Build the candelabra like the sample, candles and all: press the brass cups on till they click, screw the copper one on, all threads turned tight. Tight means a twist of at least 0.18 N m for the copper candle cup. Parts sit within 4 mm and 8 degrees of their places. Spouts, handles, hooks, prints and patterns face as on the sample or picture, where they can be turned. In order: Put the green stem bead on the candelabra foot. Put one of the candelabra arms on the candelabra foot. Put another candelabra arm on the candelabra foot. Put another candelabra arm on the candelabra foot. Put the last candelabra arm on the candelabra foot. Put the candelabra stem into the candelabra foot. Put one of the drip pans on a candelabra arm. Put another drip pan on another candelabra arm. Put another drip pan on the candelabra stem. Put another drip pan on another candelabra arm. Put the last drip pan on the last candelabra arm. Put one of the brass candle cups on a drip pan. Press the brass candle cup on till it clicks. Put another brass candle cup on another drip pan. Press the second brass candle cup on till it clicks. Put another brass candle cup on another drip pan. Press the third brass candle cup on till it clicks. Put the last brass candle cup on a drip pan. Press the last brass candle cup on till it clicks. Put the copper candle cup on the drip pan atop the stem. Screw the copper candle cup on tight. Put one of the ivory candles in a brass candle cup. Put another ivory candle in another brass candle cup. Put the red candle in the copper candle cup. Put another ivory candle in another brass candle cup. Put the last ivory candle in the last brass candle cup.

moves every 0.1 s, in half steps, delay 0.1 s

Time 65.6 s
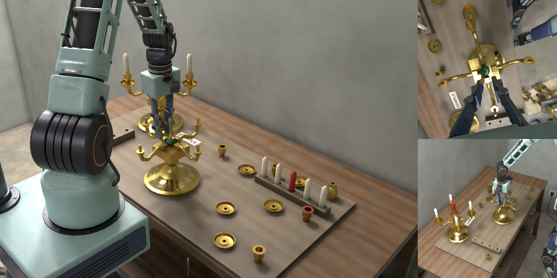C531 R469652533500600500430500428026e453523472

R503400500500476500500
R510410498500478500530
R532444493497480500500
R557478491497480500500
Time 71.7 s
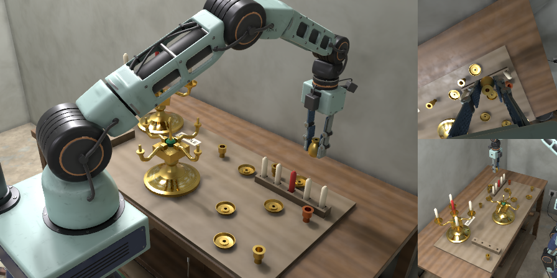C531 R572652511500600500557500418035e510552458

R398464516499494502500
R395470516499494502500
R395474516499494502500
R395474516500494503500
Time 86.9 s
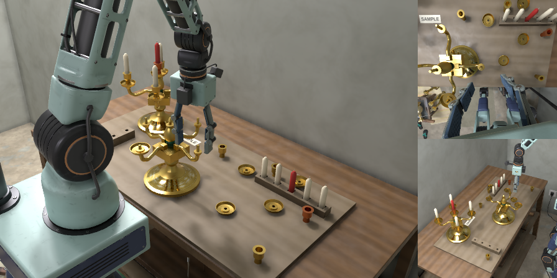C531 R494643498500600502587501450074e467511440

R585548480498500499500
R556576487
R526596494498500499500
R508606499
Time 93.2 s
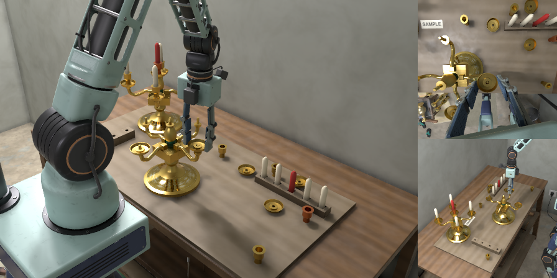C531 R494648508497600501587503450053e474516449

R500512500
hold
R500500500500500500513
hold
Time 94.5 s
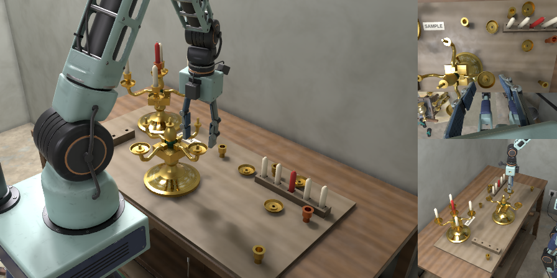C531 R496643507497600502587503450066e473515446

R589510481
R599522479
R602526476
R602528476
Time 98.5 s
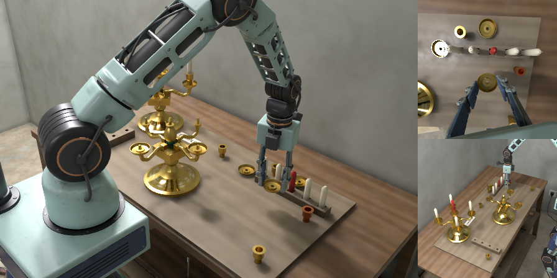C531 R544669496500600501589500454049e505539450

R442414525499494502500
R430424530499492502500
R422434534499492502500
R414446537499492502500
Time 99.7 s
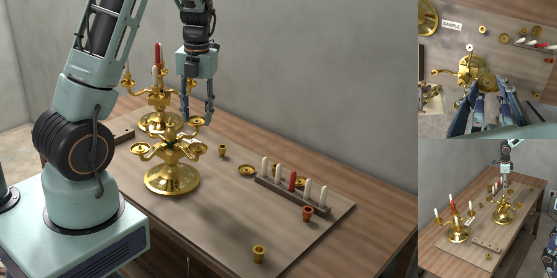C531 R491634520500600499595500470049e472516450

R421472535500494503500e482496509
R441490526500494503500e494502510
R463512516e500506513
R484520507e504506511
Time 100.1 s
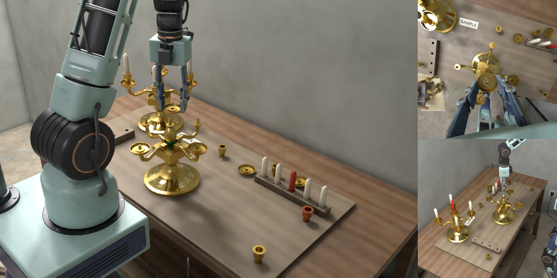C531 R476630527500600499596500474049e467515453

R494516500500498500500
R500510500
hold
hold
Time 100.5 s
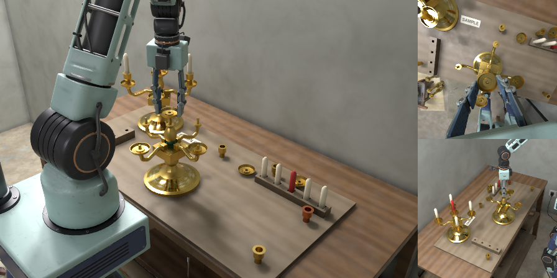C531 R474633528500600499597500475049e468516455

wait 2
R501506498
R501514498
R501518498
R500516500
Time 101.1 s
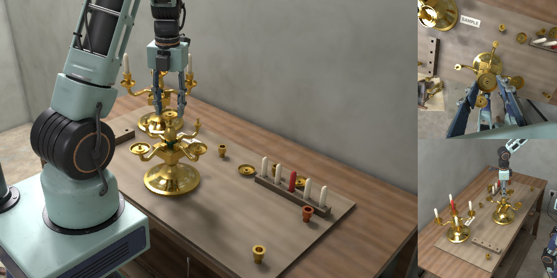C531 R475634528500600499597500475049e468517455

hold
R500504500
hold
hold
R500510500
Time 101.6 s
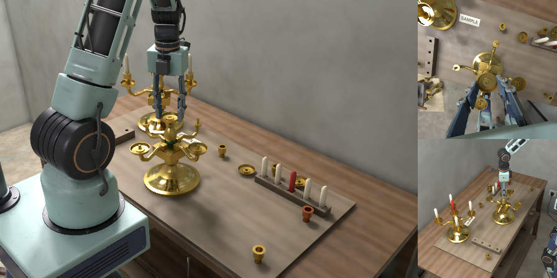C531 R475637528500600499597500475049e468517456

R500520500
R500520500
R500514500
hold
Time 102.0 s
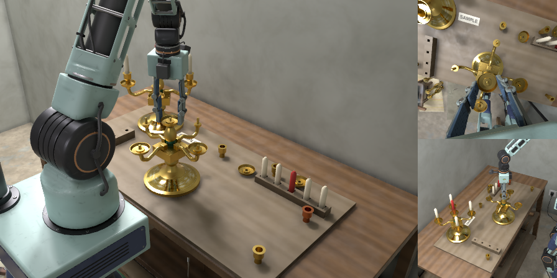C531 R475640528500600499597500474049e469518458

R500502500500500500517
hold
hold
hold
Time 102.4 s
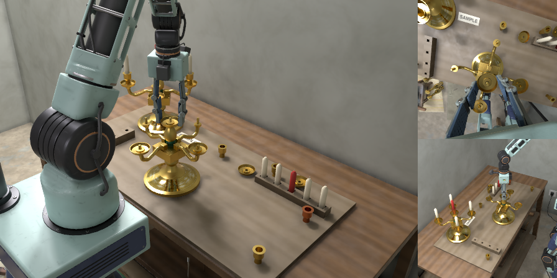C531 R475640528500600499597500474056e469518458

R500498500
R500488500
R500474500
R503458500500498500500
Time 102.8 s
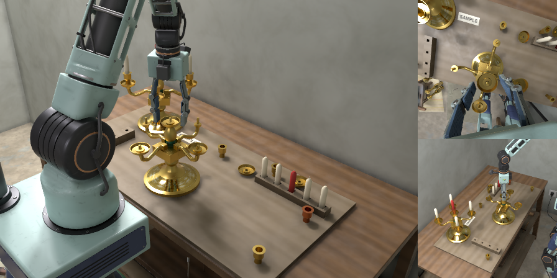C531 R475639528500600499597500474066e469518457

R512450502500496500508
R533460507500496500500
R555476512500494500500
R577504518500492500500
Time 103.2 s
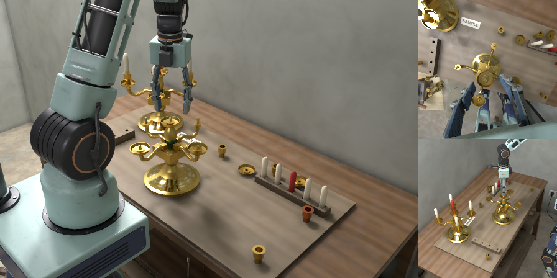C531 R478630528500600500597500477073e468516454

R591530522500492500500
R597546522500492500500
R597548522501492498500
R595548520501492498500
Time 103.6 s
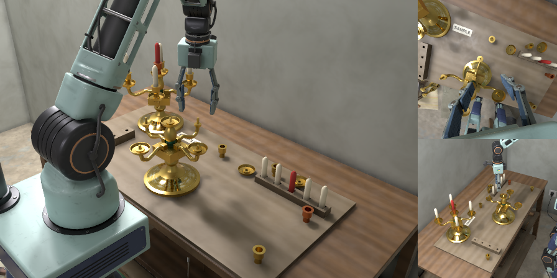C531 R496635532499600499598501483074e478522458

R593550521501492498500
R591560519501490498500
R582568517503490500500
R568578516503492500500
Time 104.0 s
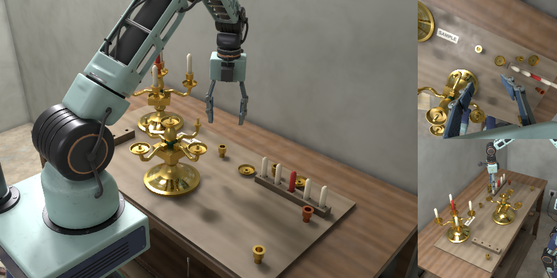C531 R517646536499600499599501489074e490534465

R557586514501492498500
R543596511501492498500e537570524
R529598509503492497500e533566520
R516588506503492497500
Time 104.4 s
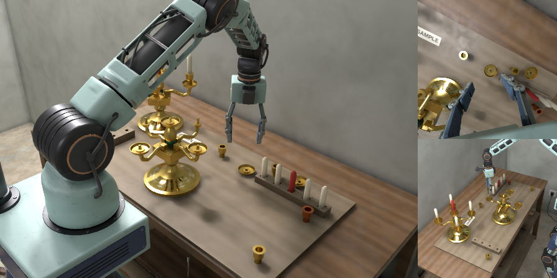C531 R530665538498600499600502496074e500550470

R506572502501494498500
R500544500
R497524500501498498500
R497510500
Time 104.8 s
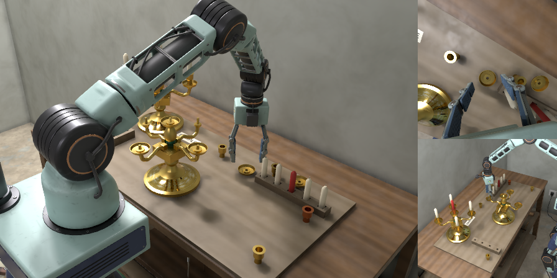C531 R532680539499600500600501500074e503560474

hold
hold
R500498500
hold
hold
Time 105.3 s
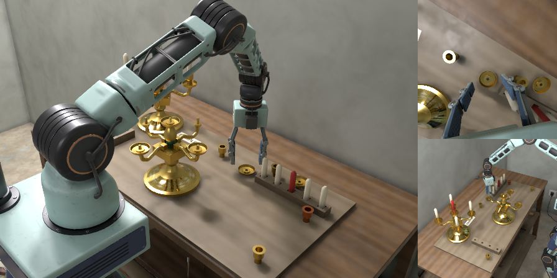C531 R532681539500600500600500500074e503560474

hold
R501518498
R501534498
R501536498
R501526498
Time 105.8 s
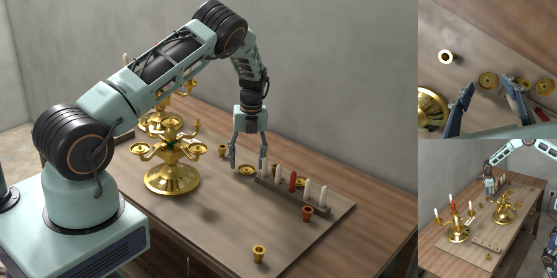C531 R532686539500600500600500500074e504563475

hold
R500504500
hold
R500500500500500500469
hold
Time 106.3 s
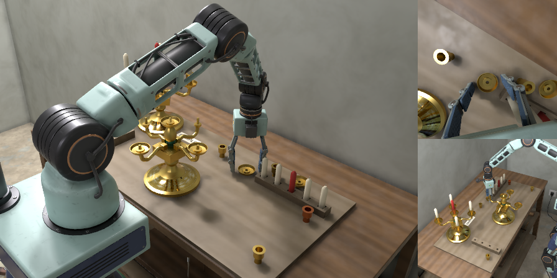C531 R532688539500600500600500500074e504565475

hold
hold
hold
hold
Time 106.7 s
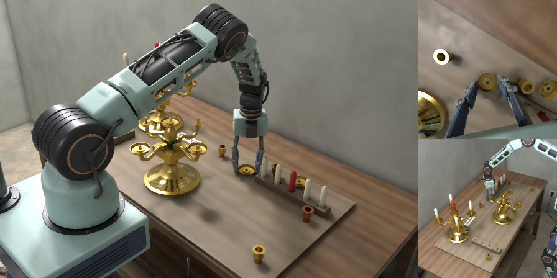C531 R532688539500600500600500500053e504565475

hold
hold
R500492500
R500476500500502500500
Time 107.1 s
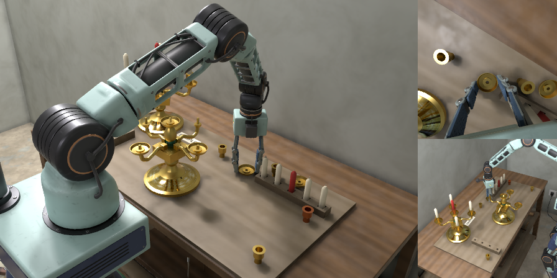C531 R532688539500600500600500500052e504565475

R500450500500504500500
R497424500499508502500
R490406502499510502500
R483400504499510502500
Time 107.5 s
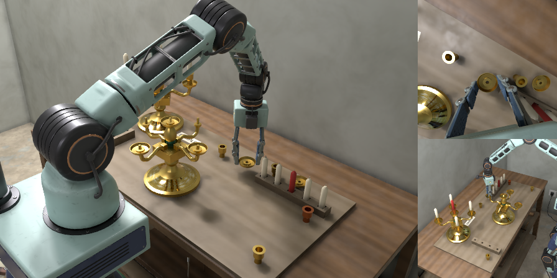C531 R532678539500600500600500497052e503558473

R476400506497510500500
R465402507496510502500
R450410510497510503500
R434424513499512502500
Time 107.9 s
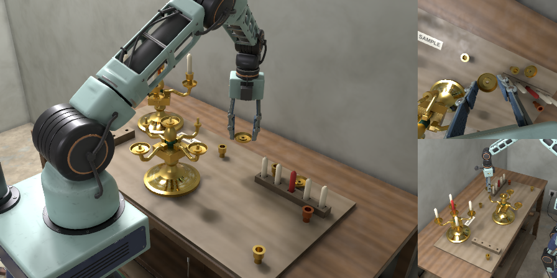C531 R527657540499600499599501489052e496545470

R419440518499512502500
R408454522497510500500
R408466519497510500500
R414470519499510502500
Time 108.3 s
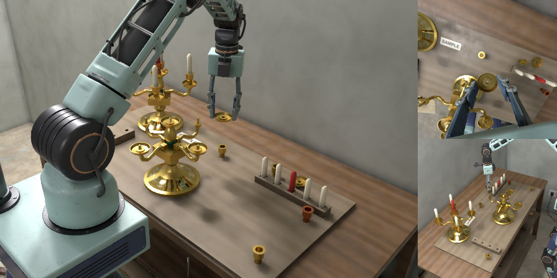C531 R510643544498600498598501481052e487536470

R430486514500508503500e478490505
R454506511499506502500e492502506
R475520505e498506509
R490520502
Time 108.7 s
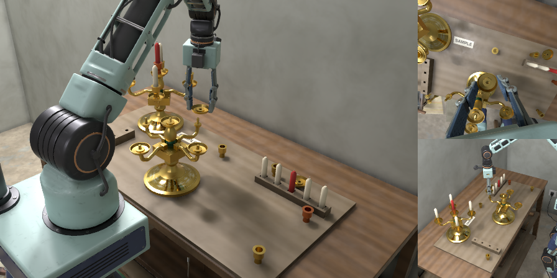C531 R495640547498600498597501475052e481533471

R498512499502500501500
R503506500
hold
hold
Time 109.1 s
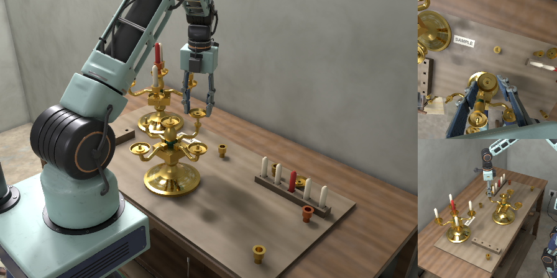C531 R494643547497600498597502475052e481534472

R500498500
hold
hold
hold
R500506500
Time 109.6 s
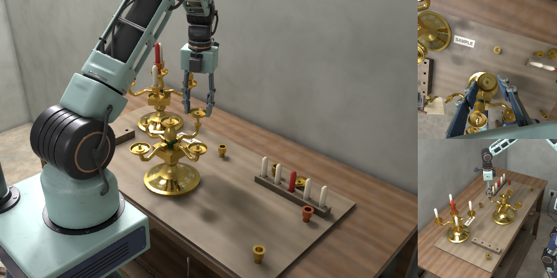C531 R494643547497600498597502475052e481534472

R501512498498500499500
R501514498
R500514500
hold
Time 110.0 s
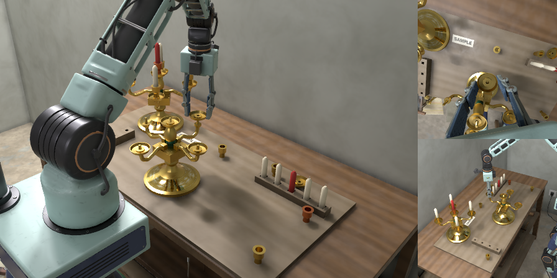C531 R494645547498600497597501475052e481535473

hold
hold
R500510500
R498520499
R498520499
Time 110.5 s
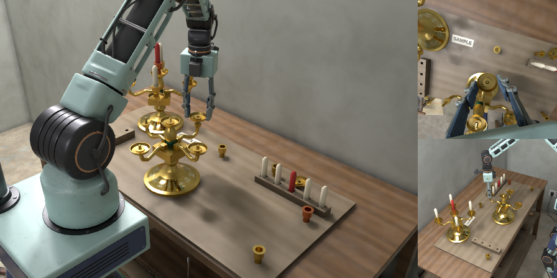C531 R494647547498600497597501475052e481535474

R500510500
R500504500
R500502500500500500513
hold
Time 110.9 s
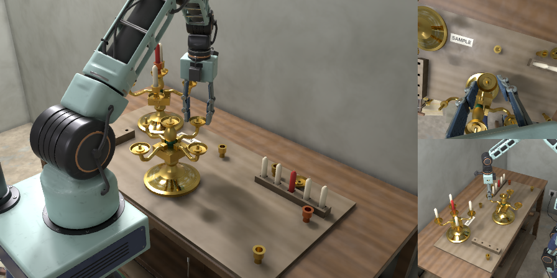C531 R494650547498600497597501475052e482537474

hold
hold
R500498500
R500486500
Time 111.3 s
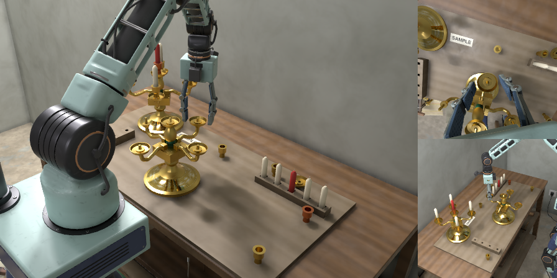C531 R494650547498600497597501475066e482537474

R502474501
R506460500500504500500
R510454498500510500508
R528458492500514500500
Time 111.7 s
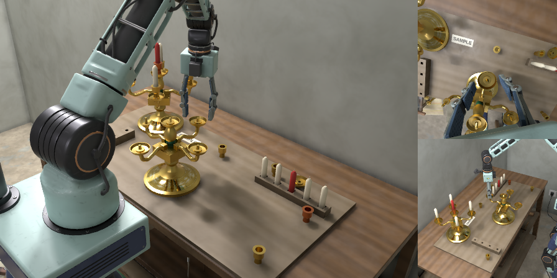C531 R495645547498600497596501474066e481535473

R548472486500516500500
R569504480500520500500
R583532476500522500500
R590546474501524498500
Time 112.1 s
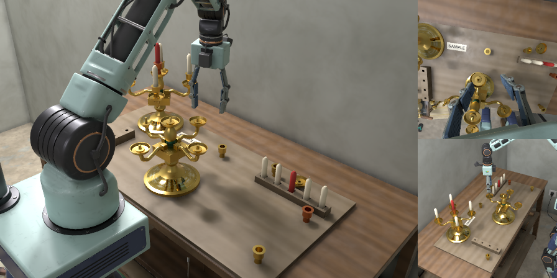C531 R504639544498600498592501462074e483533470

R590548474501524498500
R590548474500524497500
R592548475500524497500
R590550474501524498500
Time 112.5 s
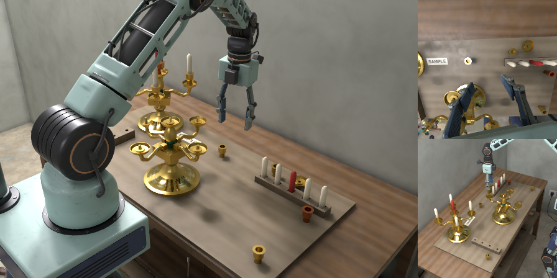C531 R524649538498600498584501446074e491539469

R587548474501522498500
R590548474501524498500
R590548474501524498500
R591550472501524498500
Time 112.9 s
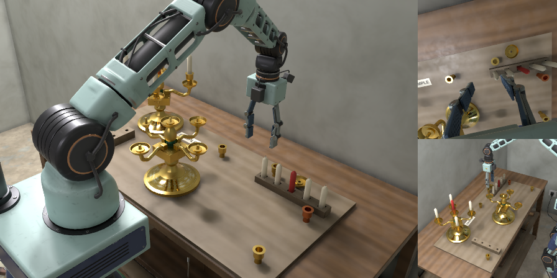C531 R543660532498600499573501432074e500549470

R589548475501524498500
R587548477501524498500
R579546478503522497500
R557548482501518496500
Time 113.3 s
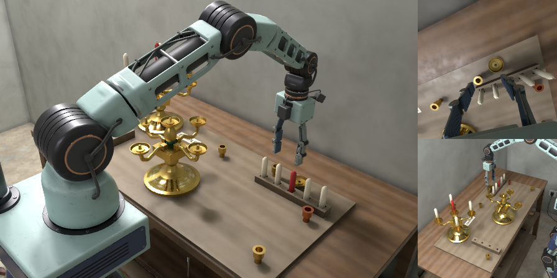C531 R562671526498600500559501419074e509563469

R531548492500514497500
R513538498501508498500
R504520501
R500506500
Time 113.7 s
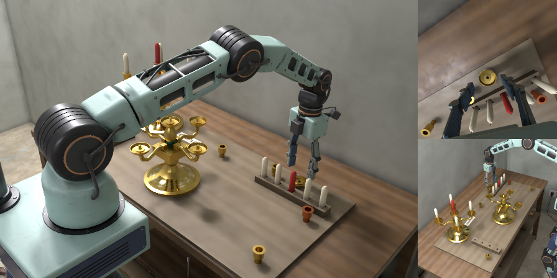C531 R571680524499600500550501414074e512574470

hold
hold
R500500500
hold
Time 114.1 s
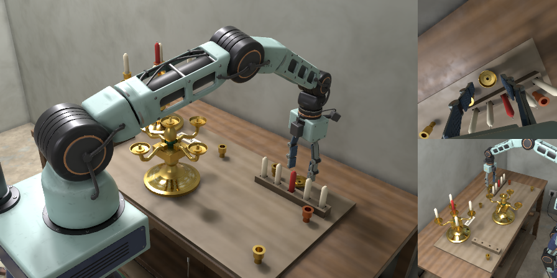C531 R571681524500600501550501414074e512574470

hold
R500518500
R498534499
R498538499
R501526498
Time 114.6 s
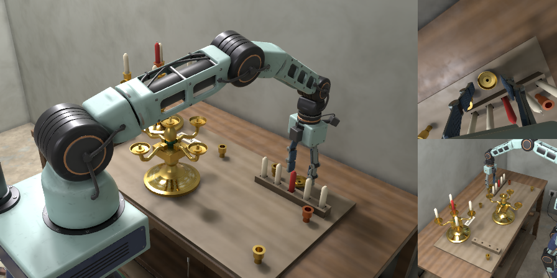C531 R570686524499600501550501414074e513576470

R501514498
hold
hold
R499500502498500499469
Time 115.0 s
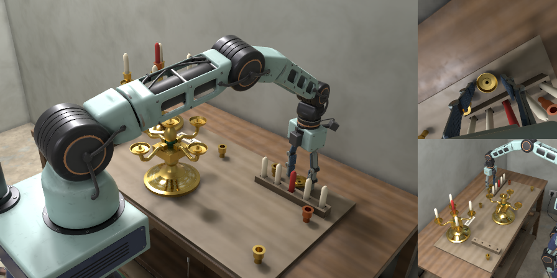C531 R571689523500600501550501414074e513579470

hold
hold
R501500498
hold
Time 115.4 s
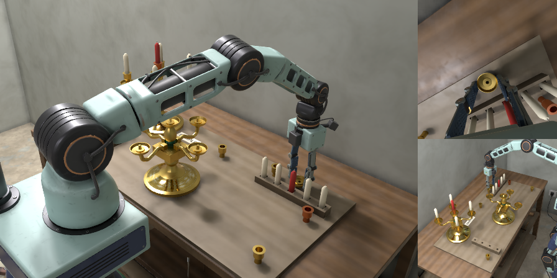C531 R571689524500600500550500414053e513579471

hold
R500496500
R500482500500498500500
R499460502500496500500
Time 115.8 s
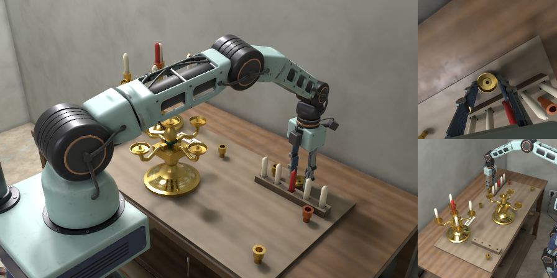C531 R571688523500600500551500414052e513579471

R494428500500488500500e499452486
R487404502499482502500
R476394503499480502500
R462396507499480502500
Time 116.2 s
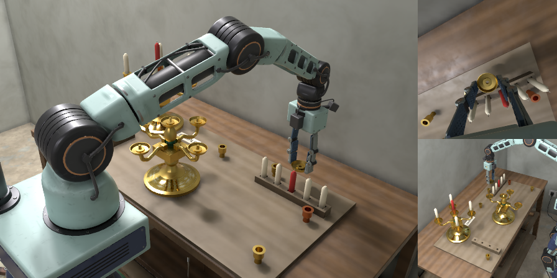C531 R569672524500600500559500419054e512569468

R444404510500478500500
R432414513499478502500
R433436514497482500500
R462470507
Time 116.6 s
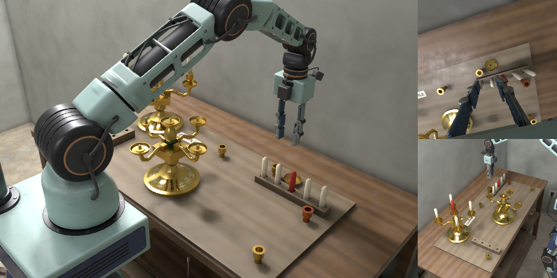C531 R556652526500600500571500429043e504550465

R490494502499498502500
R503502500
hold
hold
